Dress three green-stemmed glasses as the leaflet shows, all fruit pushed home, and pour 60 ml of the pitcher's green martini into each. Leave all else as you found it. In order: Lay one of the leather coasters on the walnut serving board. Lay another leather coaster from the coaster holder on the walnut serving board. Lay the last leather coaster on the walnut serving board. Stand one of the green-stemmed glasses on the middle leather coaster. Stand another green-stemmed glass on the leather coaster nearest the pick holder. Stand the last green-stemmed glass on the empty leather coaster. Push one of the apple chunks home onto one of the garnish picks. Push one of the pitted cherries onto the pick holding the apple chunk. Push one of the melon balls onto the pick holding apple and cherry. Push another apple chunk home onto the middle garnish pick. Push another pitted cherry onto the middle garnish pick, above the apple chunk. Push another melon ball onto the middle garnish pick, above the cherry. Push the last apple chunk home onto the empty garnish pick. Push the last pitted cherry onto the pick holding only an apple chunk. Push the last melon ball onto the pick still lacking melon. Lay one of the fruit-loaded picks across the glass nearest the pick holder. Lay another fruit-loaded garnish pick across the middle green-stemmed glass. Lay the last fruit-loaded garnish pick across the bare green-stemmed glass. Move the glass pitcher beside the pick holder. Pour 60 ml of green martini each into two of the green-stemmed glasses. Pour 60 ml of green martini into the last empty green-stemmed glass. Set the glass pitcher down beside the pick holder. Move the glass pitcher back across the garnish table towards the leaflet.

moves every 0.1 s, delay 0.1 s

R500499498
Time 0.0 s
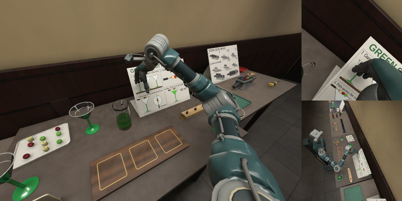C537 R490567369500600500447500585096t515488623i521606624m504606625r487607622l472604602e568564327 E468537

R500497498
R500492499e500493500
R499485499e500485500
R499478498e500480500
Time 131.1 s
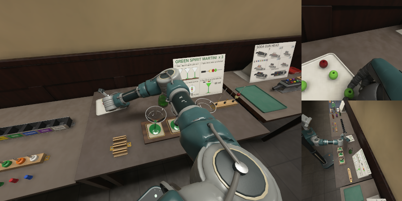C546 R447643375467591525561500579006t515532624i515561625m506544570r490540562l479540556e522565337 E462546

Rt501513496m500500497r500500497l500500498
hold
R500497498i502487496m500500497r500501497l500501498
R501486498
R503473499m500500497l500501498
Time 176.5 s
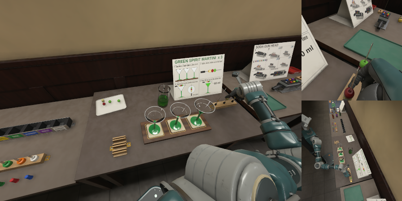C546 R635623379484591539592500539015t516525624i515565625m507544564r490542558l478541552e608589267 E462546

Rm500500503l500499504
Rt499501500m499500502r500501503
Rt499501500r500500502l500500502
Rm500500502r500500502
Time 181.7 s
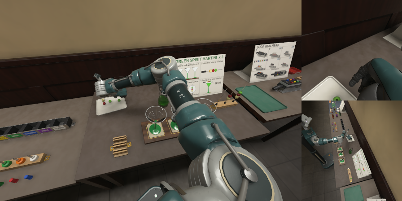C546 R446626383471591531574500568019t515523625i515570625m506543574r490540566l478539560e516553337 E462546

hold
hold
R501499498
hold
hold
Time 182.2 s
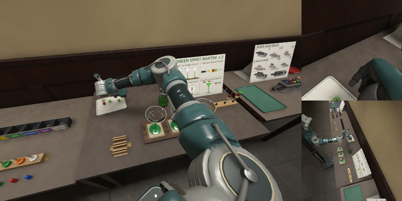C546 R446626383471591531574500568019t515523625i515570625m506543574r490540566l478539560e517553337 E462546

hold
R497511501
R494522504e487512497
R493530505
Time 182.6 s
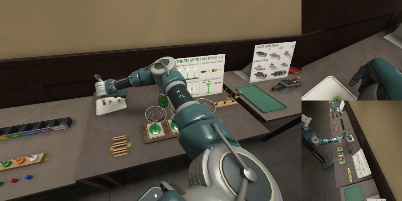C546 R445629384471591531574500568019t515523625i515570625m506543574r490540566l478539560e516554337 E462546

R492528505
R494526505
R494520505
R497511502
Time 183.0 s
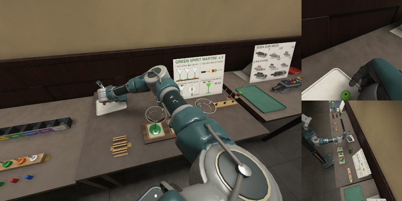C546 R443641387472591531574500568019t515523625i515570625m506543574r490540566l478539560e510561335 E462546

R499503499
R500499499
R500499499t500504500i500497500
Rt500506500i500495500
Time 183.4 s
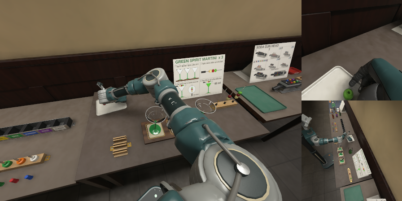C546 R442643388471591531574500568019t515523625i515570625m506543574r490540566l478539560e509564334 E462546

Ri500495500
Rt500505500i500495500
Rt500504500i500495500
Rt500504500i500495500
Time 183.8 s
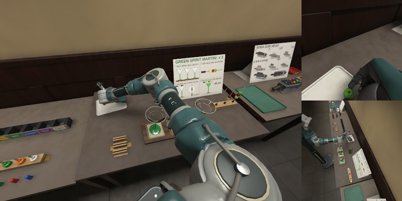C546 R442643387471591531574500568009t515530625i515564626m506543574r490540566l478539560e509564334 E462546

Rt500505500
Rt500504499i500495499
Rt501509497i502491497m500500497r500500498l501501498
Rt501513495i502486495r500500497
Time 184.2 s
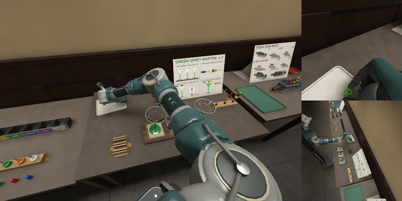C546 R442643387471591531574500568006t515532625i515562626m506543574r490540566l478539560e509564334 E462546

Rm500500497l501501497
Rt501514496i502487496m500500497r500500497
Rm500500497r500500497l501500498
Rt502514496m500500497l500500498
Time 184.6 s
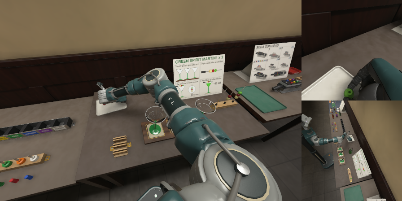C546 R442643387471591531574500568005t515532624i516561625m507544570r490540562l479540556e509564334 E462546

Rm500500497r500500497l500500498
R500497498
R500486499t502513496m500500497r500501497l500501498
R503473499e507483503
